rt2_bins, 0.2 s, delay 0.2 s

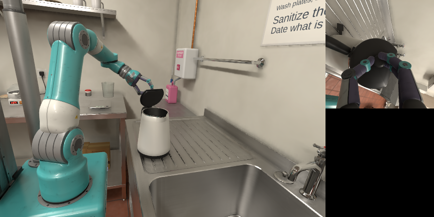R 371 251 279, 77 -31 -55, 48 -28 83, 9, tips 0 -16 121, 10 4 121, -10 10 123. Camera 212 -478 436, 28 91 -31, 96 -28 6

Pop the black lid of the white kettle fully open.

0 125 136 127 102 122 127 255 128 126 130 128 130 130 128 129 129
